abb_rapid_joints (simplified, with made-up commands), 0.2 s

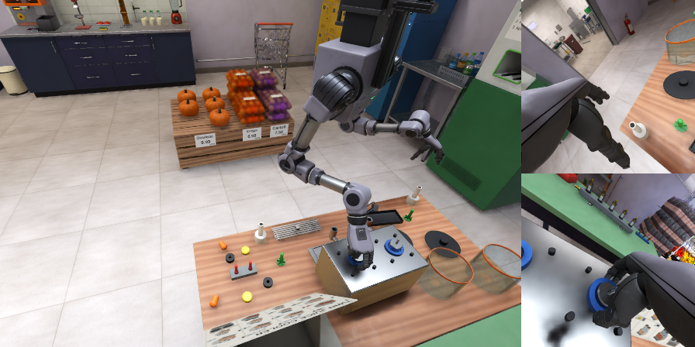R joints -24 1 120 -24 -68 44, 324 -339 218, 0 0 -100, 77 -64 0, 60, tips 15 9 124, 24 83 125, 5 84 125, -12 43 56, -28 40 51. L joints -21 7 133 -14 -81 33, 340 340 292, 0 0 -100, -87 -50 0, 96, tips 15 12 123, 26 -105 124, 5 -106 125, -16 -106 122, -40 -102 103. Torso joints 607. Base. Camera 388 -985 1038, -49 59 -64, 75 66 3
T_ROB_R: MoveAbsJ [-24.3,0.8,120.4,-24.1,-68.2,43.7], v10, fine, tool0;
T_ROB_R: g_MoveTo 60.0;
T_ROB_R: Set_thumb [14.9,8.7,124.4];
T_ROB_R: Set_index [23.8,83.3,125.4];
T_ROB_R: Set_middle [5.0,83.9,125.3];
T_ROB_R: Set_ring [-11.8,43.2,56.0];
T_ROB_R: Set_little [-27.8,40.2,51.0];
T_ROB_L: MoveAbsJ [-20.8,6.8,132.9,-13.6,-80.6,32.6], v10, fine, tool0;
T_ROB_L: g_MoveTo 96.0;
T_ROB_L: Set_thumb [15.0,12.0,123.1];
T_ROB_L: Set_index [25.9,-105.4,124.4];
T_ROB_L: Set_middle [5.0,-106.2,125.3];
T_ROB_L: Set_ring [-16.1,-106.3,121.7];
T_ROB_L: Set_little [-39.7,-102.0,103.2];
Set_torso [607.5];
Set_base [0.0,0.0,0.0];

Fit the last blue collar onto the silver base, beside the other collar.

T_ROB_R: MoveAbsJ [-24.4,0.8,119.3,-24.3,-67.1,44.2], v40, fine, tool0;
T_ROB_R: g_MoveTo 45.1;
T_ROB_R: Set_thumb [16.4,31.6,121.5];
T_ROB_R: Set_index [22.9,71.3,124.6];
T_ROB_R: Set_middle [5.0,72.0,123.4];
T_ROB_R: Set_ring [-11.7,43.3,56.0];
T_ROB_R: Set_little [-27.6,40.4,51.0];
